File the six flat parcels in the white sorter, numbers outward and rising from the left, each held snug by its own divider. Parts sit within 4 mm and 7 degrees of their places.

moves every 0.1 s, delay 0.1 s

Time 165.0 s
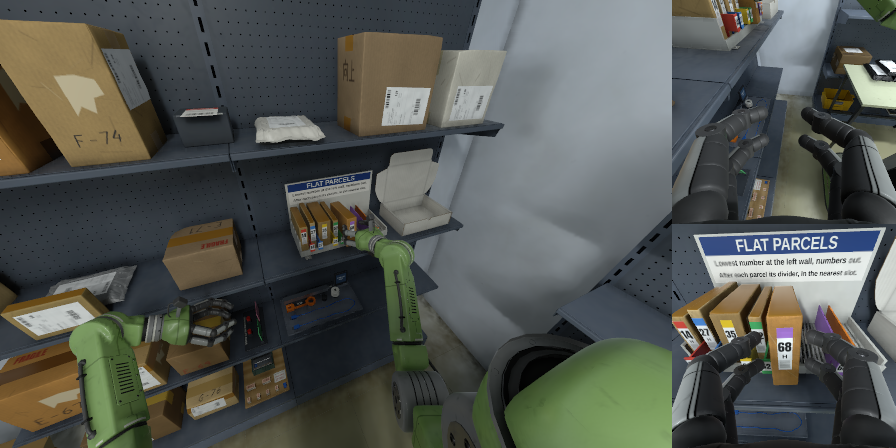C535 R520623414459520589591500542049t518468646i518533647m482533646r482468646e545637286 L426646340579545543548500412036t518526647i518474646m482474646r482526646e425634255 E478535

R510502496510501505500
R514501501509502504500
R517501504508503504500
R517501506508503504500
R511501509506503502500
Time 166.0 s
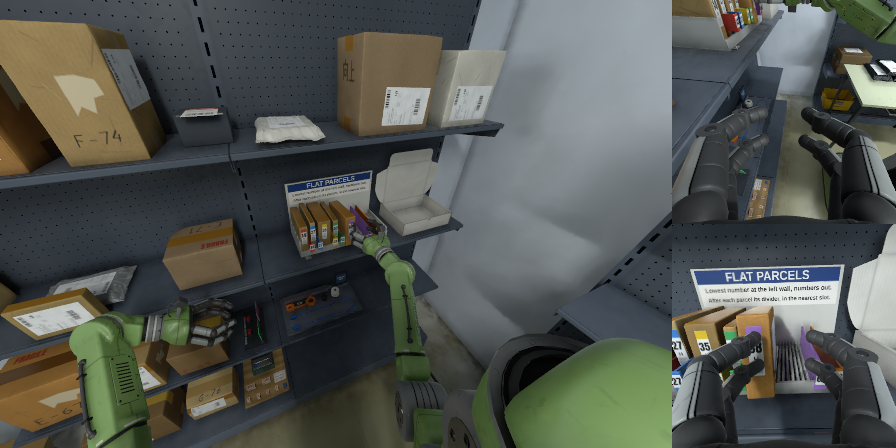C535 R525624423463500593593500537049t518468646i518533647m482533646r482468646e546639290 L426646340579545543548500412036t518526647i518474646m482474646r482526646e425634255 E478535

R490499513
R491500510
R495503506
R498505502r500499501
R500504500
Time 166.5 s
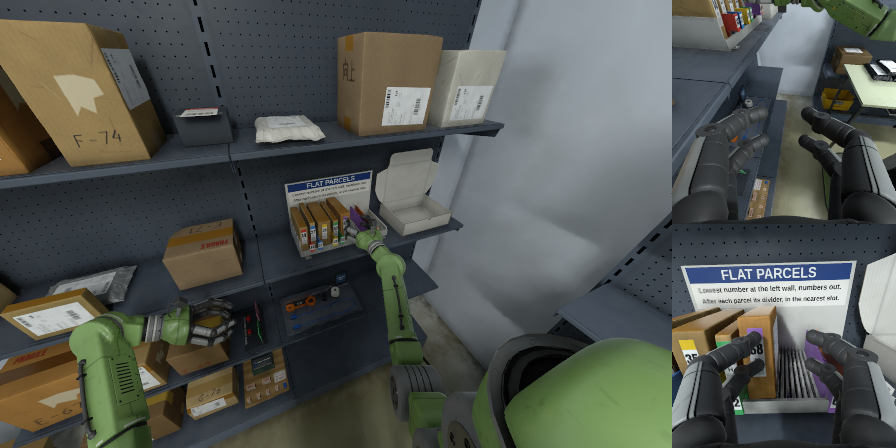C535 R521625429463500593593500537049t518468646i518533647m482533646r482468646e545638294 L426646340579545543548500412036t518526647i518474646m482474646r482526646e425634255 E478535

R500501500
hold
hold
hold
R503495491
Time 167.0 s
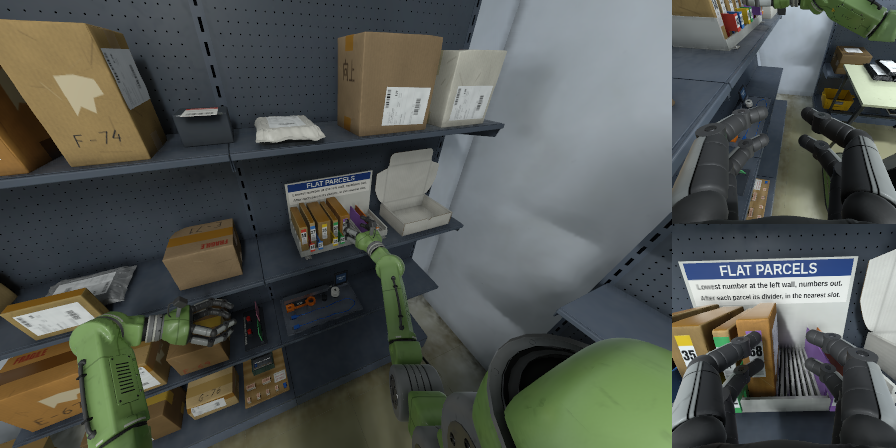C535 R521626429463500593593500537049t518468646i518533647m482533646r482467647e545638294 L427646340579545543548500412036t518526647i518474646m482474646r482526646e425634255 E478535

R506492484t500502501i500497500m500498501r500503500
R507492485498500499500t500508501i500491500m500492501r500509500
R507492490495500497500t500512500i500488500m500488500r500513499
R507492494491500496500t500513500i500488500m500487500r500513500
R507492496488500495500t500512500i500488500m500487500r500513500
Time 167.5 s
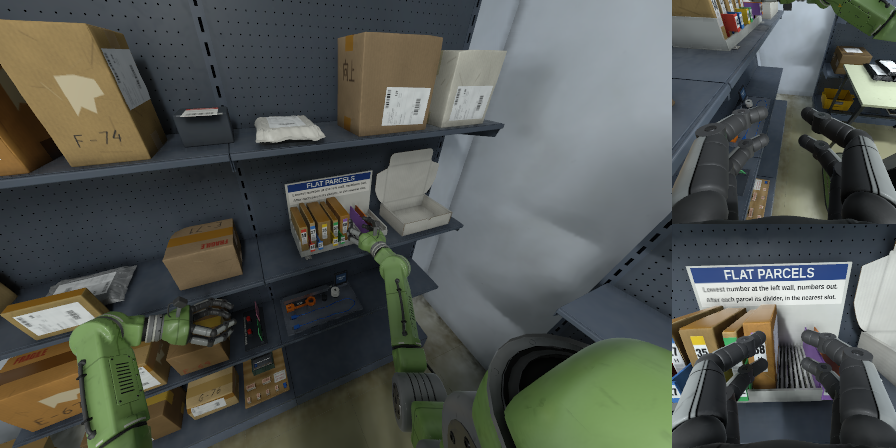C535 R524623424463506593593499537030t518477647i518523647m482524647r482476647e546637291 L426646340579545543548500412036t518526647i518474646m482474646r482526646e425634255 E478535

R508493498485500494500t500504499i500495499m500495499r500505499
R509493499484500494500t500508497i500489496m500490496r500510496
R510494500483500493500t500501500i500499500m500499500r500501500
R509497500483500493500t500504499i500496499m500495499r500505499
R509498501483501493500t500505499i500493498m500493498r500507498
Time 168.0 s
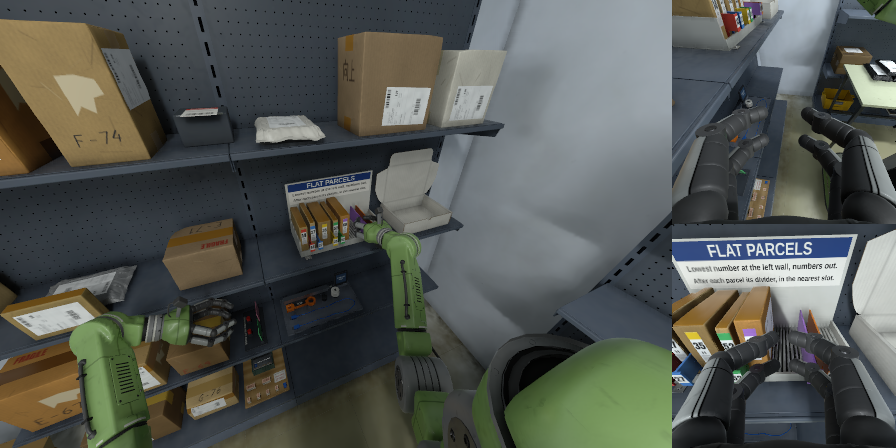C535 R529621424465536587593499538009t518487646i518513645m482513645r482487646e547627299 L426646340579545543548500412036t518526647i518474646m482474646r482526646e425634255 E478535

R508500502482501493500t500499501i500501501m500501501r500499501
R507500502482500494500t500501500i500498500m500498500r500502500
R507500502483500494500t500497501i500504502m500504502r500496502
R508501503483500493500m500502501
R507503505483500493500
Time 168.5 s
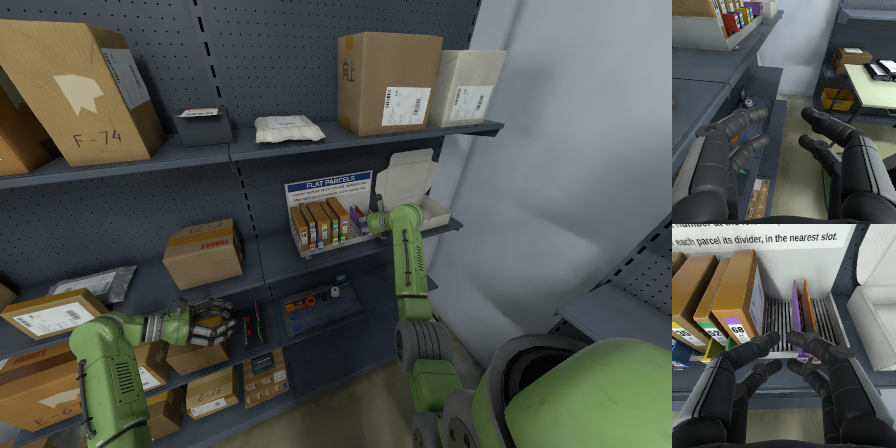C535 R533622425472565571593500537006t518489646i518511646m482511646r482489646e548612312 L426646340579545543548500412036t518526647i518474646m482474646r482526646e425634255 E478535

R506506508483500493500
R506508509484500494500
R505508509487500495500
R503508507491500496500
R501509505495500497500
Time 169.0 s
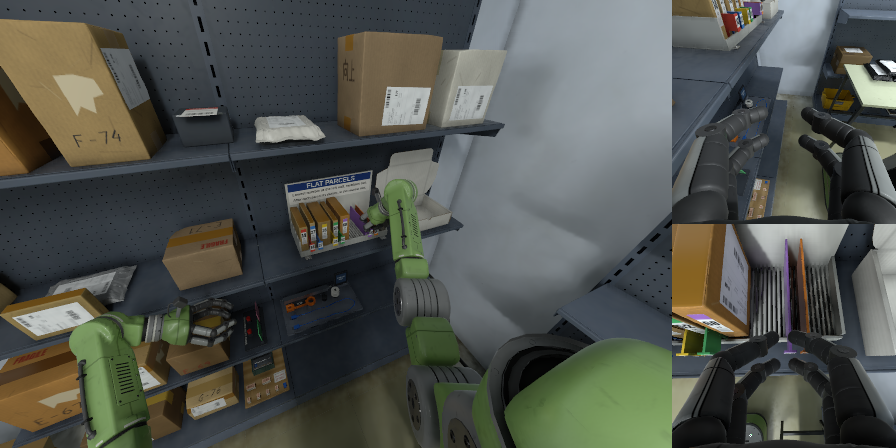C535 R536627429480584550593500537009t518488646i518513646m482513646r482488646e547597325 L427646340579545543548500412036t518526647i518474646m482474646r482526646e425634254 E478535

R500510503497500499500
hold
R500501499
hold
hold
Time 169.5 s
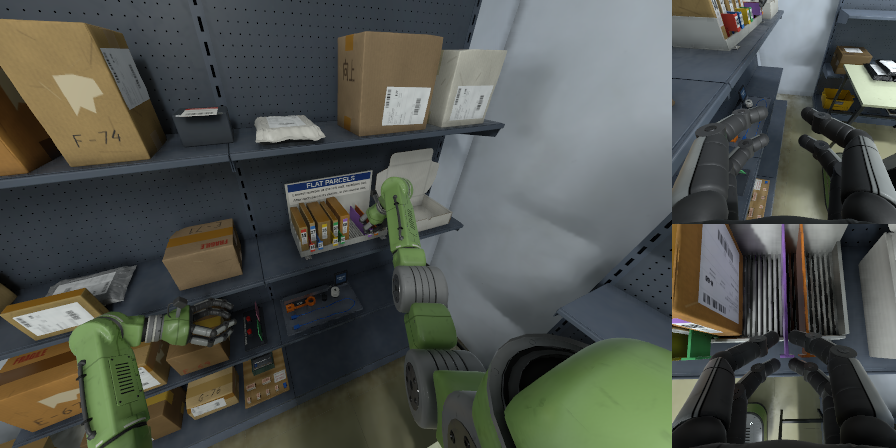C535 R536631431481587546593500537009t518488646i518513646m482513646r482488646e547596327 L427646340579545543548500412036t518526647i518474646m482474646r482526646e425634254 E478535

R500504498
R500509497
R501511497
R501509499
R500507500
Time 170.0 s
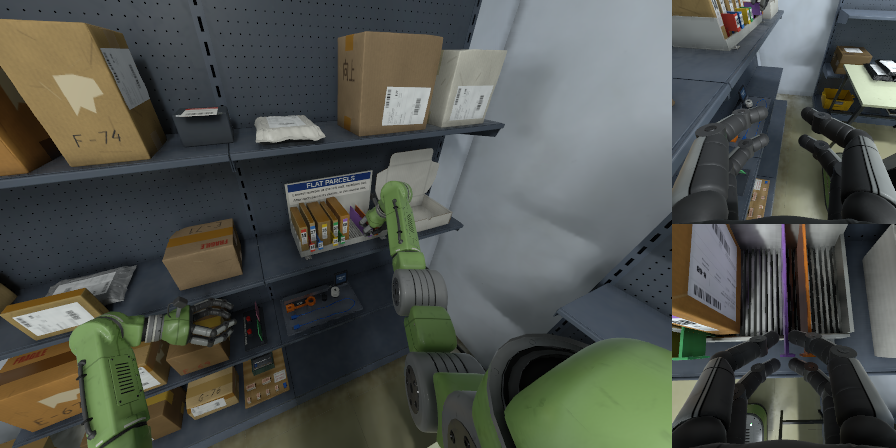C535 R537634430481587546593500537009t518488646i518513646m482513646r482488646e547598326 L427646340579545543548500412036t518526647i518474646m482474646r482526646e425634255 E478535

R499504501
hold
R499502500
hold
R500502499t500504500i500496500m500496500r500504500
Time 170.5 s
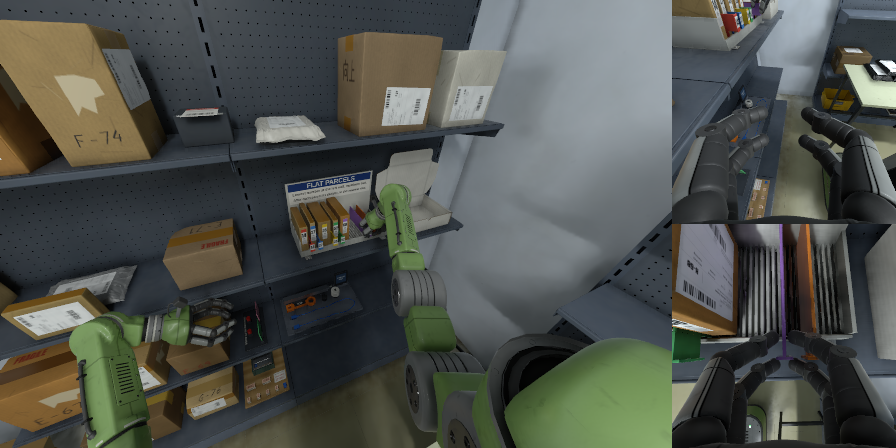C535 R536636432481586547593500537008t518488646i518512646m482513646r482488646e547598327 L427646340579545543548500412036t518526647i518474646m482474646r482526646e425634255 E478535

hold
Rt500504500m500496500r500505500
R500500499500500500500t500504500i500501500m500500501r500502500
Rt500509496i500487494m500486493r500514493
R500500499t500518490i500473485m500472484r500528484
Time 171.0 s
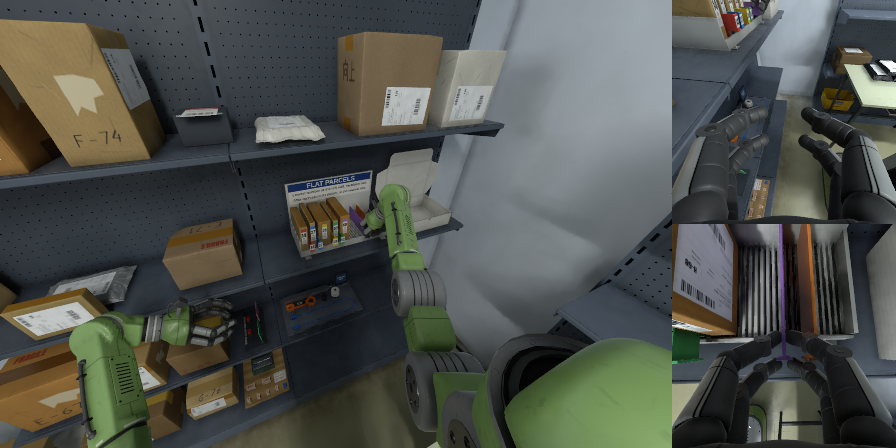C535 R536636431482587547593500537000t518493646i518508646m482511647r482490647e547598326 L427646340579545543548500412036t518526647i518474646m482474646r482526646e425634255 E478535

Rt500525484i500464476m500462474r500538474
Ri500465476
Rt500523485m500462474
hold
Rt500518490i500472483m500468481r500531481
Rt500515491i500475485m500471483r500528483
hold
R500495498t500516491
R501488497
R500482495501500500500
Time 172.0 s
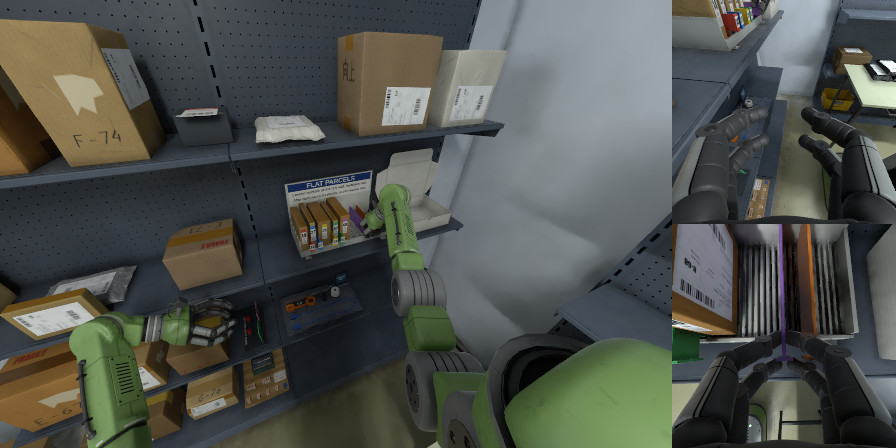C535 R536635431482587546593500537000t518493645i518507645m482511647r482490647e547598326 L427646340579545543548500412036t518526647i518474646m482474646r482526646e425634255 E478535

R498480493503500500500
R493484490503499500500t500517490i500474484m500470482r500530482e497507494 Le499498501
R487490488503500501500t500520489i500470482m500466479r500533479
R479495488t500522486i500467478m500463475r500536475
R472499487501500500500t500523486i500466477m500462474r500538474
